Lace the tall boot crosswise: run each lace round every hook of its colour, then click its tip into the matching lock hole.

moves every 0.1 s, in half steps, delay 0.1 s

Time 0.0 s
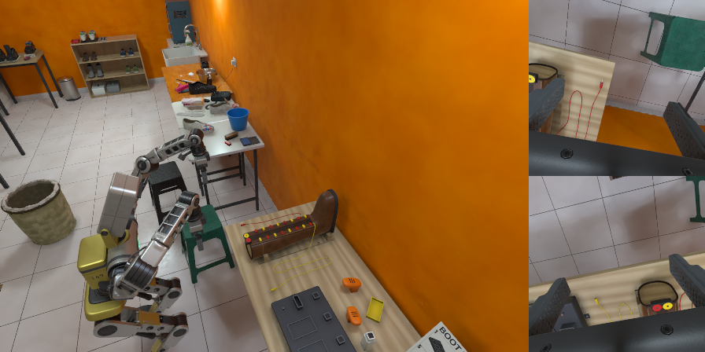C538 R431740448500600500464500593110e403703384 L425722532500600500464500593110e361702530

hold
R500494500 L500494500e500494500
R500482500e500482500 L500482500e500482500
R500466500e500468500 L500468500e500468500
R500454500e500460502 L500454500e505462497
R500450500e500456502 L500450500e505458485
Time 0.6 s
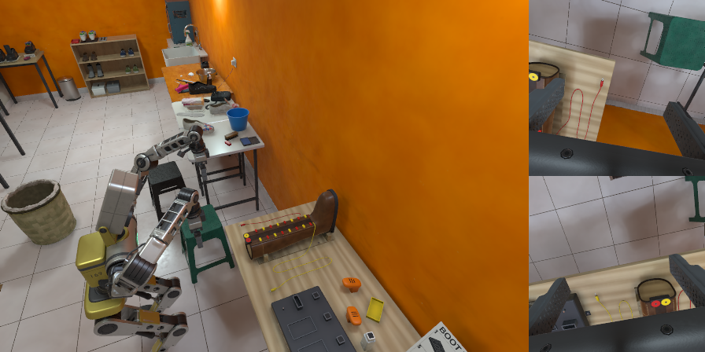C538 R431733448500600500464500593110e403697384 L425715532500600500464500593110e362696530

R500456500e500458502 L500456500e503456488
R500460500e500460500 L500458500e499458496
R500460500e500460500 L500458500e500458498
R500466500e500460498 L500466500e497462514
R500480500e501470496 L500480500e492468519
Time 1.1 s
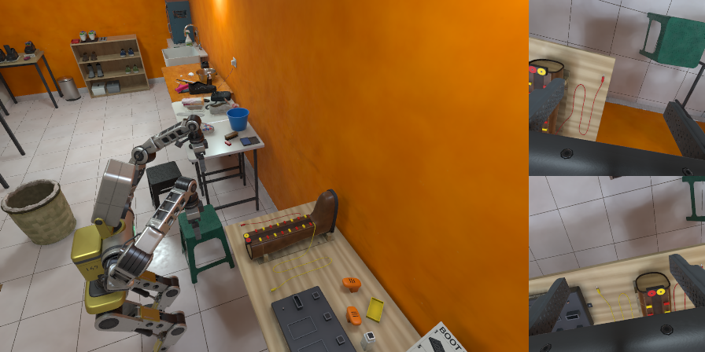C538 R431721448500600500464500593110e403685384 L425703532500600500464500593110e362684529

hold
hold
hold
hold
hold
B503500496
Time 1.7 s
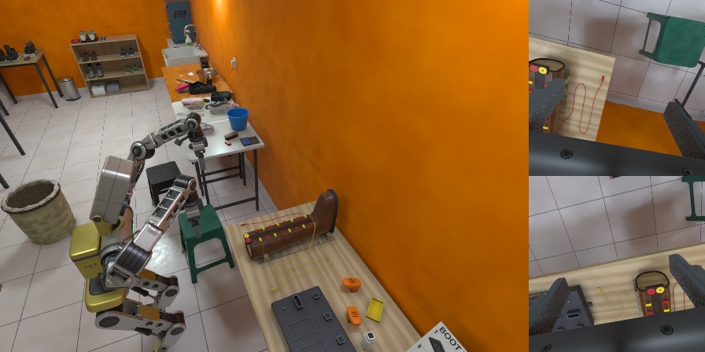C538 R431721448500600500464500593110e403684384 L425703532500600500464500593110e361682530

B512500483
B525499466
R504502499 L506502499 B537498451
R505502497 L507502497 B544498442
B547498437
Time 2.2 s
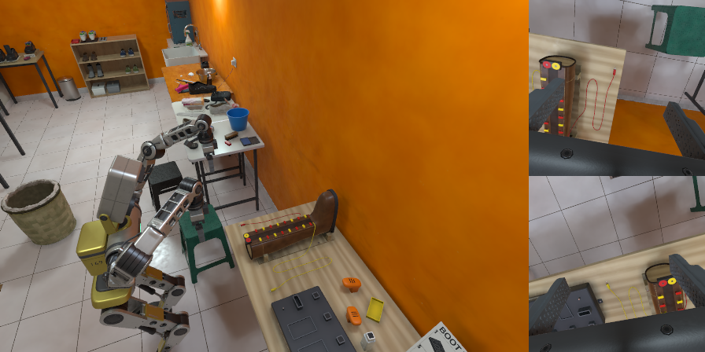C538 R442720440500600500475500597110e407684378 L445703524500600500475500597110e386682529

L500500498 B545498439
B540498446
B530498459
B518499475
R496498502 L494498503 B508500493
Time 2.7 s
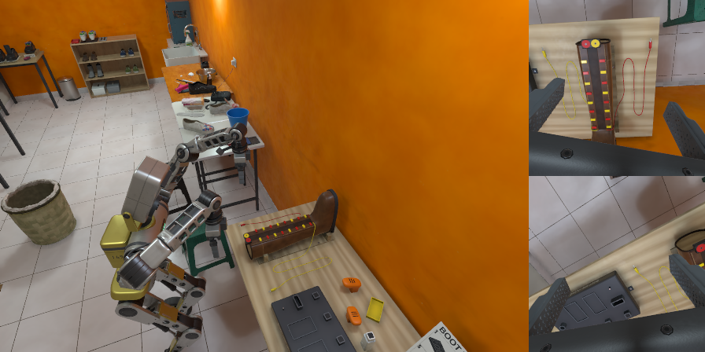C538 R458721423500600500495500600110e411684371 L479703505500600500495500600110e418683523

L494498505 B512500513
B526501532
R508504503 L506502503 B540502546
L508504506 B547502551
B545501548
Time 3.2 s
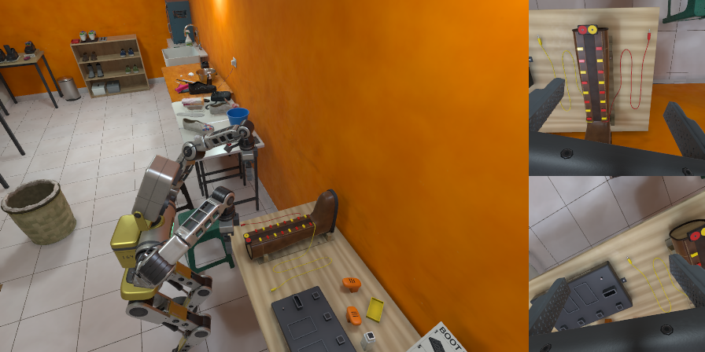C538 R474721434500600500485500599110e437684380 L487703518500600500485500599110e425682531

B534501536
R496498498 B517501518
hold
R492496495 L495496493
hold
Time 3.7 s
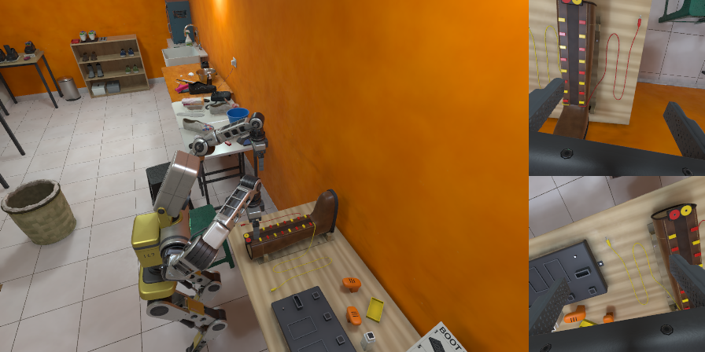C538 R488720446500600500476500597110e452684386 L493703530500600500476500597110e430682536

hold
L502502502
R500500500
hold
hold
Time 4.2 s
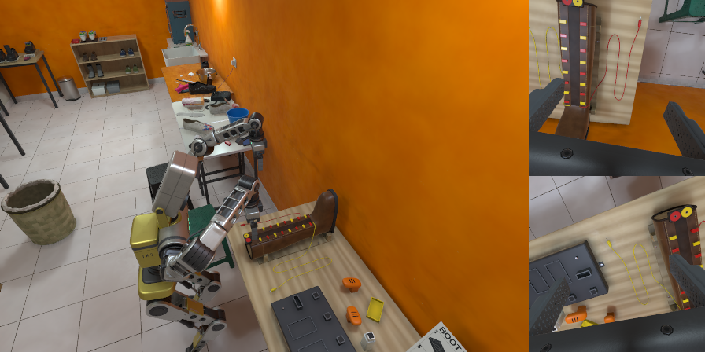C538 R488720445500600500476500597110e451684385 L493703530500600500476500597110e430682536

R502502504502514498460e502504496 L498504504500484502460
R503502508505532494460e505506494 L493510505500466504460
R505506510507550491460e505506492 L489520509499446506460e491502531
R505510514509562489460e503506490 L485532511499432506463e488506549
R506514519511568489460e505508490 L485544513501428506500e486508549
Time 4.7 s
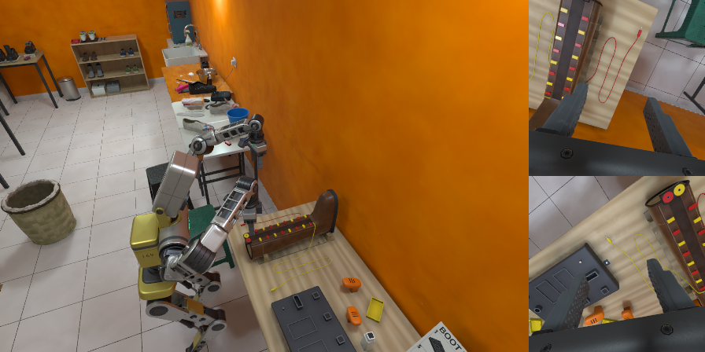C538 R489722448507600504511495599034e452685384 L491707532496600499442499581035e428683542

R507516517513570489482e507512489 L485550513501426508500e484506541
R509518515517568489500e507512489 L487556513501424508500e486508541
R507518517519568492500e507512489 L485562513503424508500e488514543
R507520517519568494500e503508490 L485570513505426509500e490516541
R507522517521568494500e505508490 L485574511505426509500e492520541
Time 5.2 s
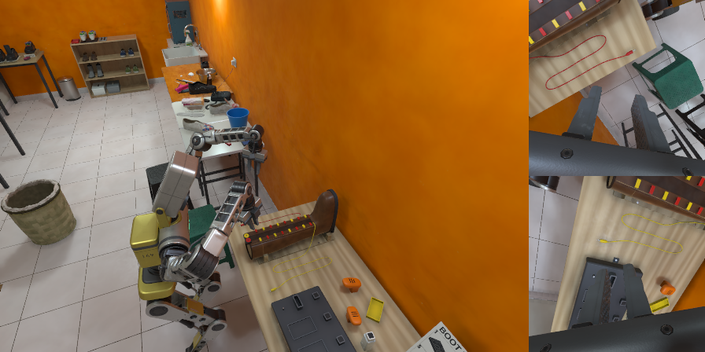C538 R491727452520597510568479570016e454688381 L486724535490599497403491523034e424686554

R507522517523568494500e501506490 L485576513507424511500e496522542
R507524517525566494500e501506490 L485580513509426511500e500528540
R507526515527566494500e503508490 L485586513509426511500e502534542
R507528515530566497500e499502494 L485590513509426509500e504540545
R509528517532564499500e501504494 L487594513511426509500e506546543
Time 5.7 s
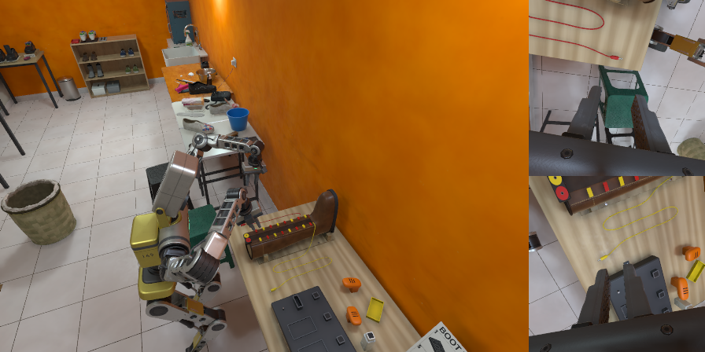C538 R493734457534593516593465509016e454689379 L482747539483598495413483453034e424695566

R507528517532564499500e506508497 L487598513513426511500e511550539
R507530517534562499500 L485600513513426511500e511552535
R507530517534562499500e504504500 L485604513513426511500e511556533
R507530517536562501500e510508501 L485606513515428511500e513560531
R507532517540560502500 L487610511517428512500e514564527
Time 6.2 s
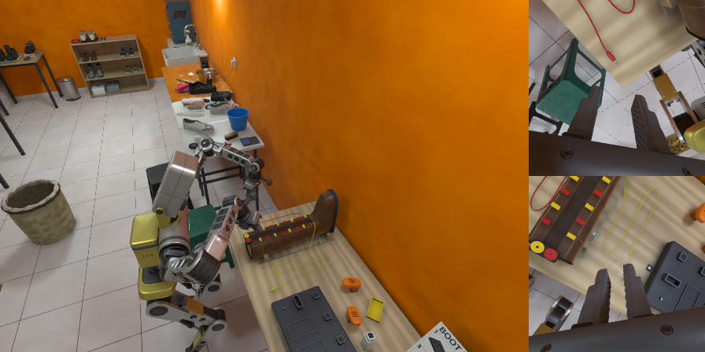C538 R495742462546586522579472445016e456691379 L478776542476597493466485407034e427710575

R507534515542558502500 L487614511517428512500e516564522
R505532514540556504500e509502509 L485612513517430512500e514560517
R505528512534546503500e520512506 L487592511515444509500e511550511
R503520510526532502500e516512503 L491566505511460507500e507544509
R502508504514516501500 L496534502508478503500e503528506
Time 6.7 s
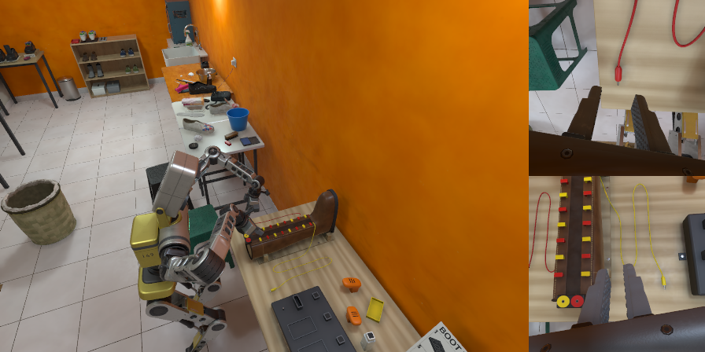C538 R496750465555579527545498411016e459692380 L475803545470595492523499403034e430725580

L500510502
hold
R500502500
L498502500
L494512497497498506500
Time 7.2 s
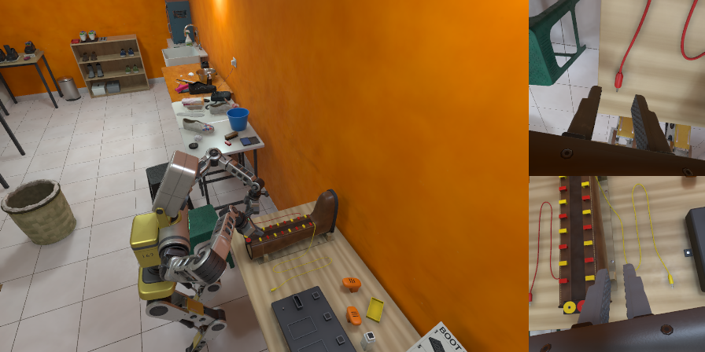C538 R496751465556579527544500410016e459692380 L474804545470595492526500403034e431727580

L490528495495494514500
L487544493492490519500
L481554490492488523500
L481552490494490520500
L481544492497494514500
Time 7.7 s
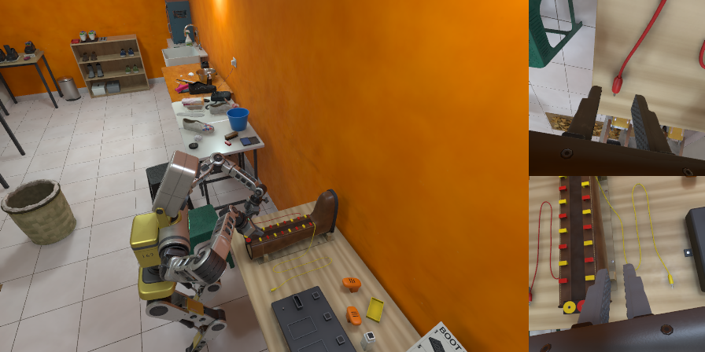C538 R496751465556579527544500410016e459692380 L470816543455588484534500406034e436735578

L485532493
L488524495
L492512497
hold
L500500500
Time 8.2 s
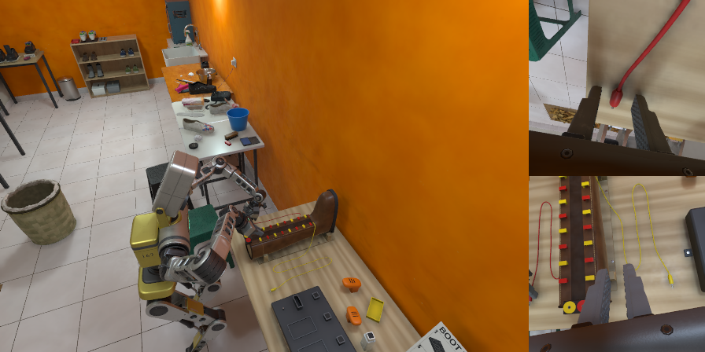C538 R496751465556579527544500410016e459692380 L467821542453587483535500406034e436738577

hold
L500500500500500500466
L500500500
hold
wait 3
L506480503503500492500
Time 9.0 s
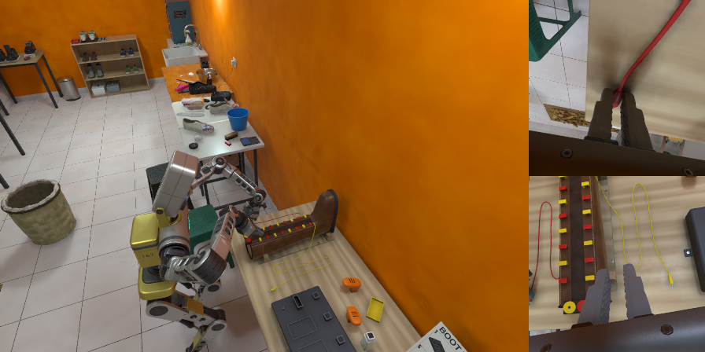C538 R496751465556579527544500410016e459692380 L468821542453587483535500406011e436738577

L514454505505500484500
L519426508508500481500
L521410508508500479500e467440513
L519412508508500475500
L515420507510500475500
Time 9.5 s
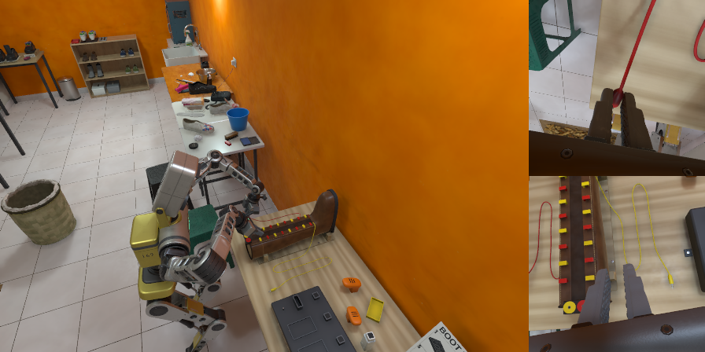C538 R496751465555579527544500410016e459692380 L472804543469594488535500406011e428725581

L514418505510500473500
L514412505513500469500
L513406507513500469500
L513400507511500469500
L514398505511500471500e460460500
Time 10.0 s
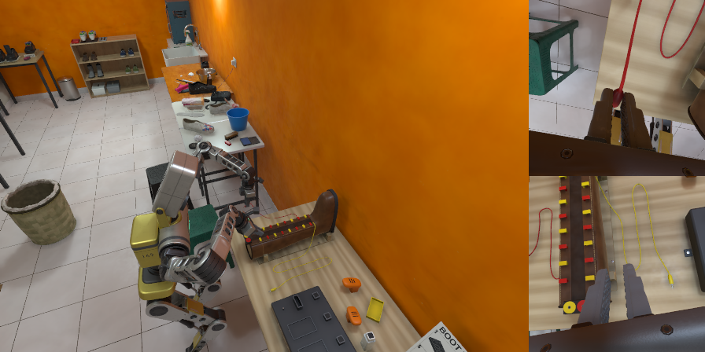C538 R496751465556579527544500410016e459692380 L476779545497600499535500406011e416715584

L514398505511500471500e464460497
L511396507511500471500
R500500500 L509396511511500471500
L507396513512500473500
L507396517512498473500
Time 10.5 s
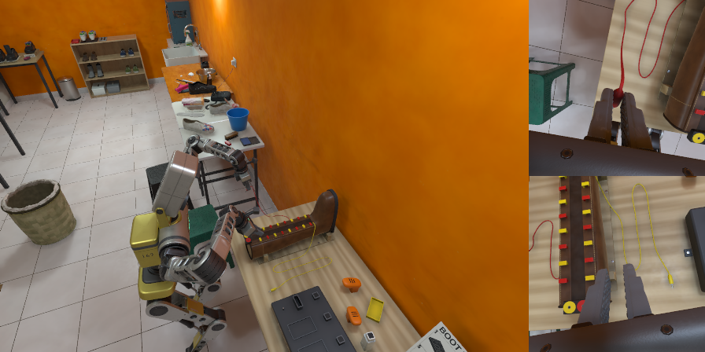C538 R496751465556579527544500410016e459692380 L479750547526596509535500406011e406706584

L504398518513498471500e466478495
L502402520513498469500e464480495
L500404522515496467500e466484497
L500406524515496467500e468488499
L498408526515496467500e478498502
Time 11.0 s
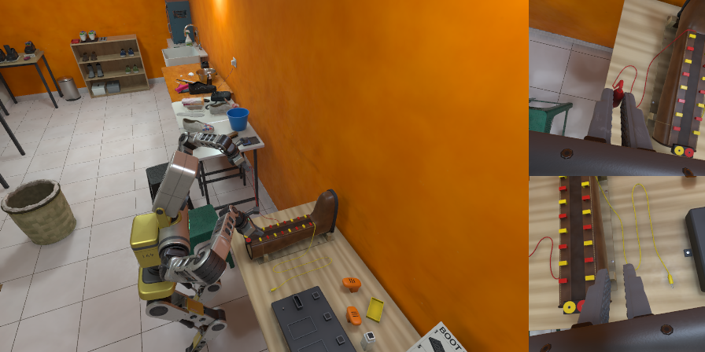C538 R496751465556579527544500410016e459692380 L479722553552583522538501407011e397702583

R502502502500500500532 L495408528515496465500e484506505
R507504513498496498500 L493404530517496465500e484504505
R512508527496492496500 L491400531517496467500e490504503
R520514542497488494500 L491398533515494467500
R527518555495482491500 L491398533515494465500e494502501
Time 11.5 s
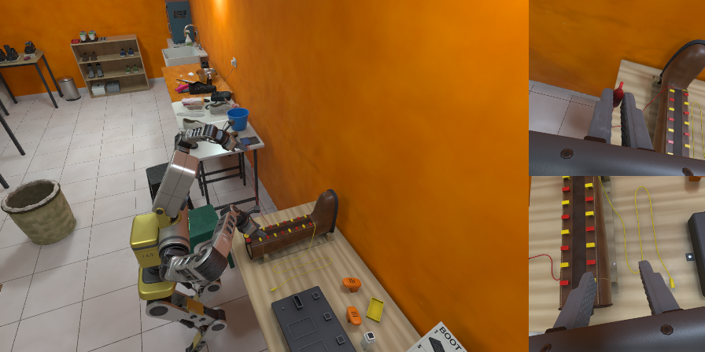C538 R498752469556578528547497412048e462692386 L478695561574558535542502409011e393703584

R529518559495480490500 L489398533517496465500e496504504
R529518561495480490500 L487400533515496467500e496502502
R529518559495480490500 L483398531515496465500e500502502
R529518559495480490500 L479398530517494465500e502502502
R529518559495482490500 L477400532517494467500e504504502
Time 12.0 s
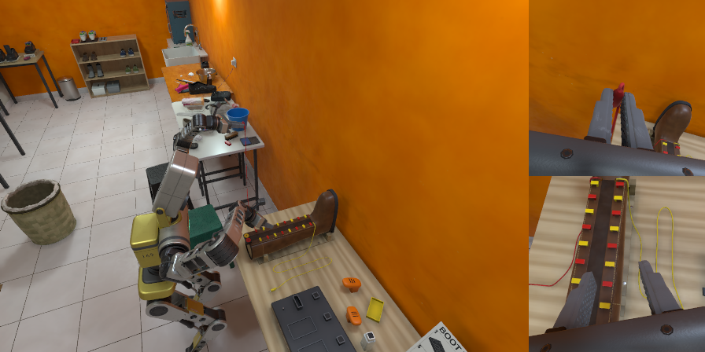C538 R506757486558574534562487423048e469693400 L474667570586525545546501411011e393703584

R529518559495482490500 L473400532517494469500
R529518559493480487500 L469400533517494471500
R529518559493480487500 L465400531518494474500e504494496
R527518559495480490500 L461402533518492474500e507494495
R529520559495480490500 L459404534516492475500
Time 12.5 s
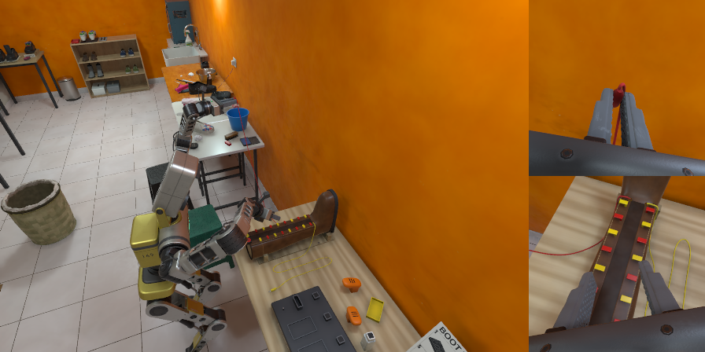C538 R514762503558570541573476437048e475699415 L465639579586494551552502414011e393702583

R529518559495482490500 L455404532516492475500
R527516559495482490500e510522549 L451404530518492474500
R527518559495480490500e508522549 L451404532518492474500e505488492
R527520559495480490500 L451404532518492474500e511486489
R529520559495480490500 L455406530518492476500e505482484
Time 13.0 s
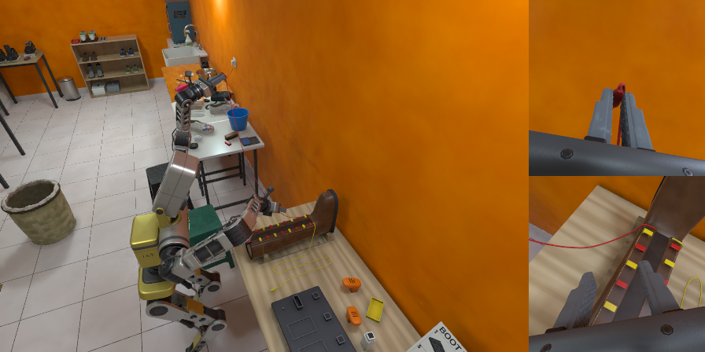C538 R522768519557567547581465453048e478706428 L452612588577465554558502419011e394697580

R529518559495482490500 L453406530518492474500
R527516559495482490500 L449406530518494474500
R525516556495482490500 L451410528516494475500
R522514546495484491500 L460426522514494479500
R515510533497488494500 L473446514511496485500
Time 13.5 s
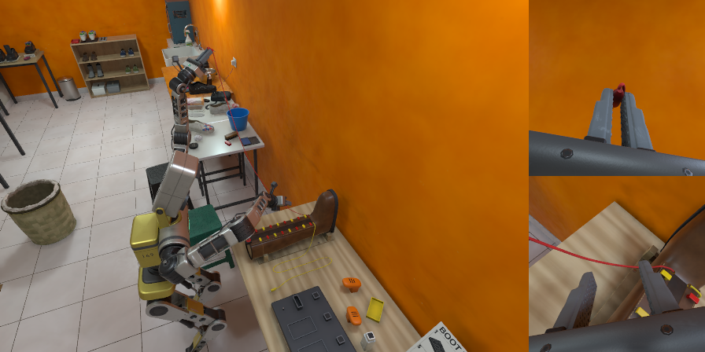C538 R530773535554565554584455470048e479717441 L439586597562441551564501423011e395690573

R509506517 L487472507
L496492502
L500500500500500498500
hold
hold
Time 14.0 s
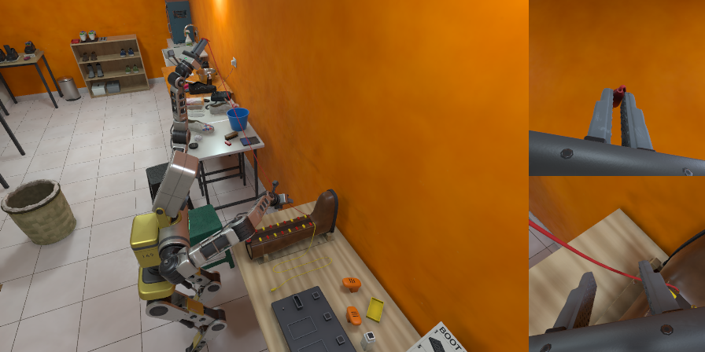C538 R531774538553564555584453473048e479719443 L436581598558435550565500424011e395688572

L500500498
R502500500
R507510509
R514522519
R525536532
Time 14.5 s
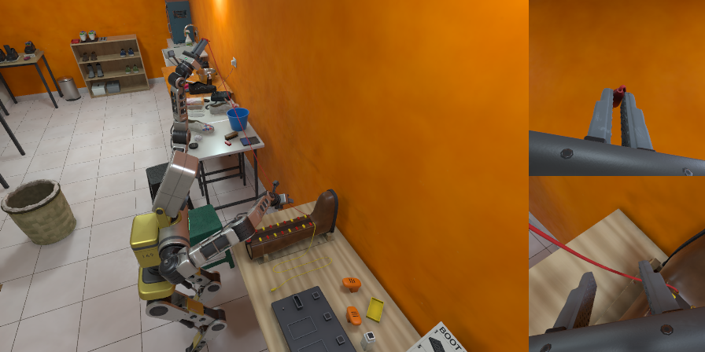C538 R532775540553564555584453473048e479722445 L436581598558436550565500424011e395688572

R535546539
R529542537
R522530526
R513516513
hold
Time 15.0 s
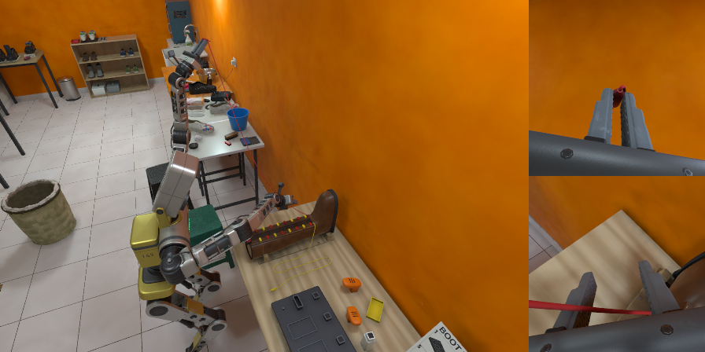C538 R539785548553565555584453473048e474738457 L436581598558436550565500424011e395688572

hold
R500500500500500500461
hold
hold
hold
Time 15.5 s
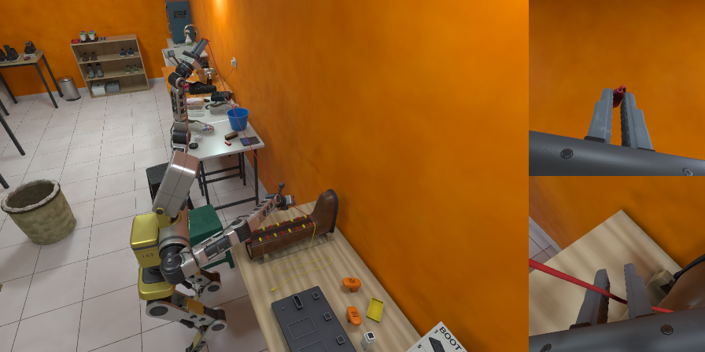C538 R540786548553564555584453473008e474738457 L436581598558436550565500424011e395688572

hold
hold
R500500500500500500497
hold
hold
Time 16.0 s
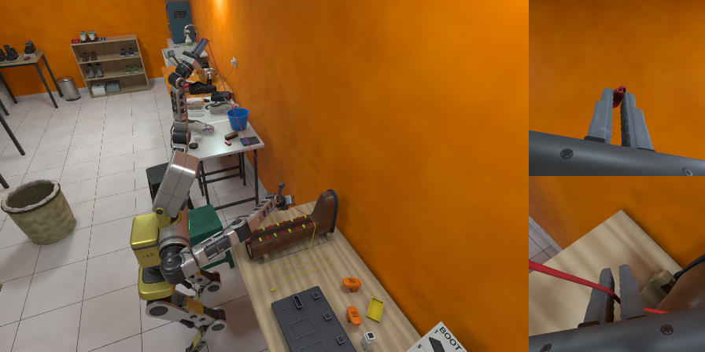C538 R540786548553564555584453473003e474738457 L436581598558436550565500424011e395688572

hold
hold
hold
R509484493507510507496 L504506500
R521468486517522514500 L508512501498500502500
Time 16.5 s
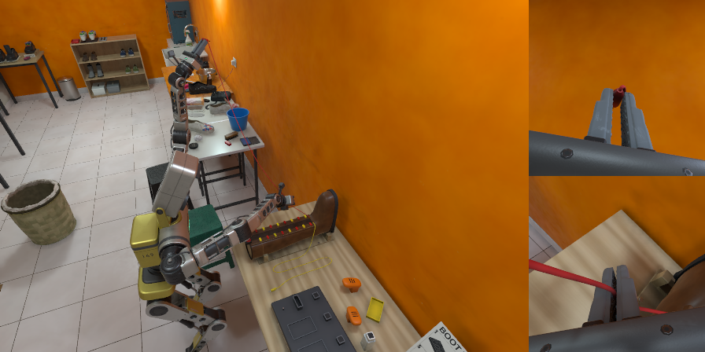C538 R540785548553564555584454472003e475738456 L436581598558435550565500424011e395689572

R534450477519526516500 L516504495498502504500
R541440470519526516500 L523490486498502504500
R546438458519526516500 L528484478496502504500
R547448450518526518509 L532486475495504506500
R547456442519526516500 L535494473495504506500
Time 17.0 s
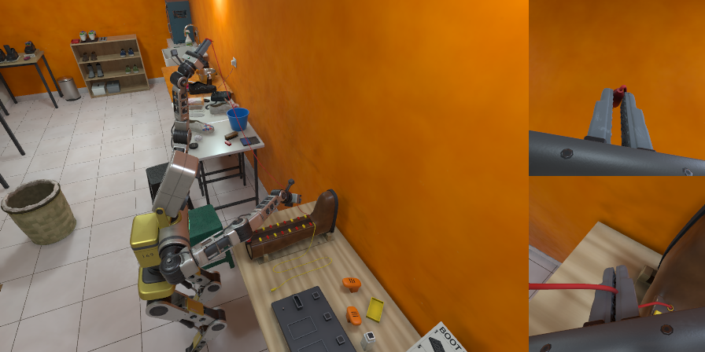C538 R550771540557563553580474445003e477732451 L442580595561439551564500423011e398685567

R546468436519526516509 L537500471495504506500
R546480430519526516500 L539508467495504508500
R545492428519526516509 L542516462495504508500
R543504428519526516500 L542528460495504506500
R541516427519526516500 L540538457495504506500
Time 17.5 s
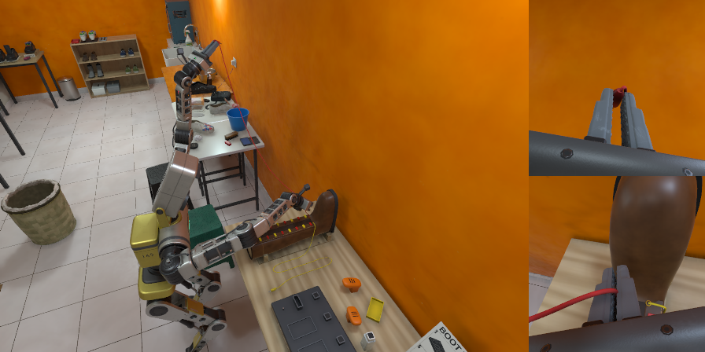C538 R563764521560563549565498424003e483728438 L453583585567445551561500421011e402684565

R537532429518526518500 L538548455495502506500
R534542433518526518500 L539556451495502506500
R534552439519526516500 L537566449498502504500e501526528
R531558443517526514509 L531572449498502502500
R527566444515520511509 L523572448
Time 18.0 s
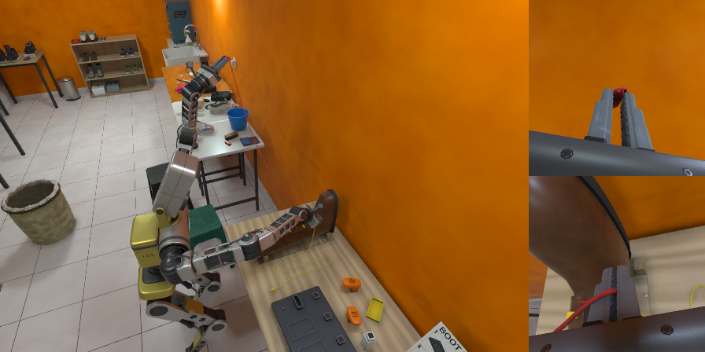C538 R573776503562564546543522412003e487734428 L463598572570449551559500419011e404690572

R523572444511514509509 L517566447
R512576455509512507500e506530478 L508560457
R495570469508510505500e506516480 L497550468
R466546475504504502509 L484534478
R440522473500500502500e501456440 L477518484
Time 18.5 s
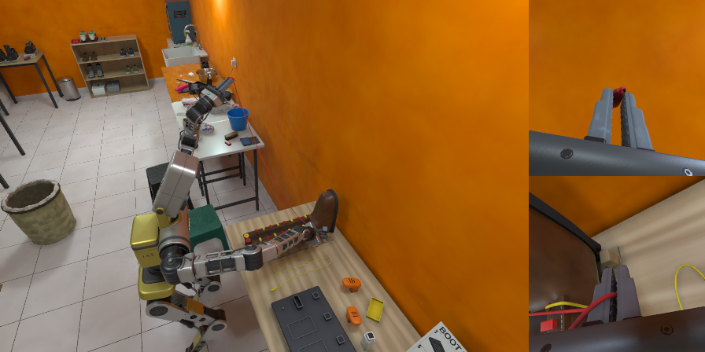C538 R574795494562564545530534411004e488739421 L465615561570450551559500419011e404696577

R424506475496496500509e500464430 L468502495
R419494489494492497500e498476436 L463488507
R435462504491488493500 L462474517
R458428516487484491509 L461462531
R475414534483482490500 L462456543
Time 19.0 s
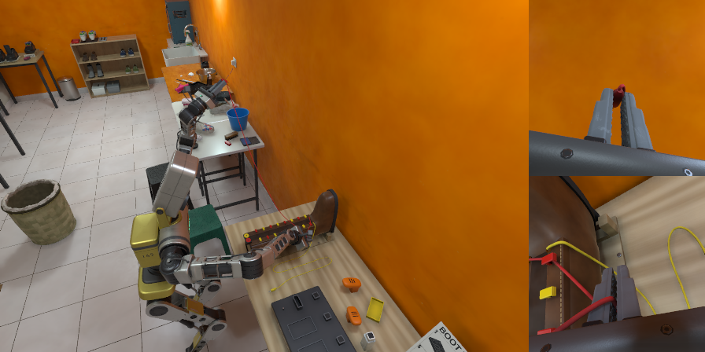C538 R556791492562564546536529412004e487728409 L456613563570450551559500419011e400695577

R485418553481480488500 L465454551
R489428573481476486500 L469458559500500500500
R488442589481476484500e489478575 L476468566500502502500
R487460597482476482500e488492585 L480480570498502502500
R485478601480474482500e486508591 L482492571498502502500
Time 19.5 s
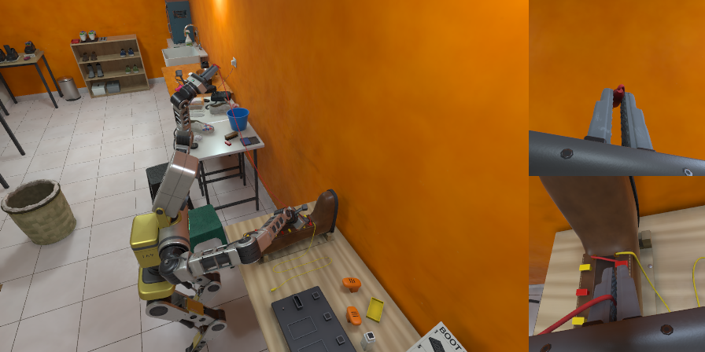C538 R552772511560564547556509418003e484721425 L448602579571451551558500419011e396695578

R483498599480474482500 L486508569498502504500
R481510597480474482500 L488524567498502504500
R478526590480474482500 L486536561498502504500e477536528
R475542582482474482500 L487544555498504504500e473540528
R475558572484478482500 L486550545498504504500
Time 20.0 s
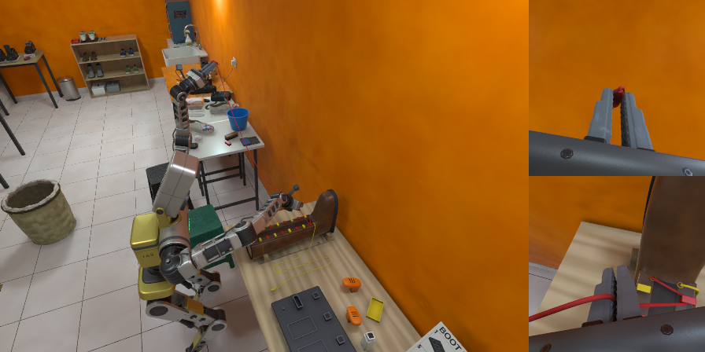C538 R548775536559565549574483435004e478731449 L444607597574455550556500417011e391703584

R478572562485480485500 L487556535495504506500
R478578544487482489500 L484556525495502506500
R476578526489486491500 L481552514497502506500
R467556509495490493500e507518491 L482540500498504504500
R452528496498494498500e532480461 L486528495498502504500
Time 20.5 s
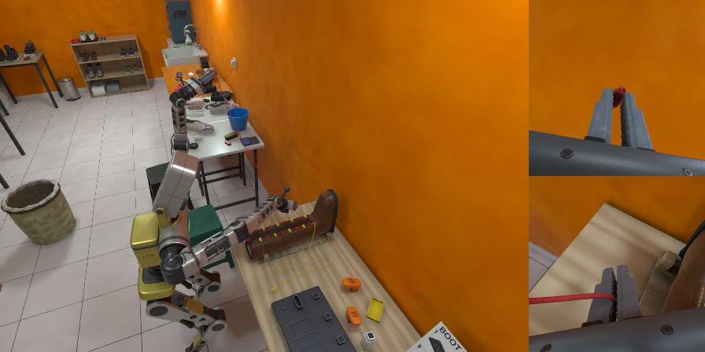C538 R542794547558564550580466451004e473745459 L439622604577459549554500416011e385715590

R447510483e536468453 L489522487498502504500
R440502471502500502500 L488514479498502504500
R437490462506504505500 L491506471498504504500
R458458454509508509500 L496494457497504506500
R484424454511512513500 L502484450497502506500
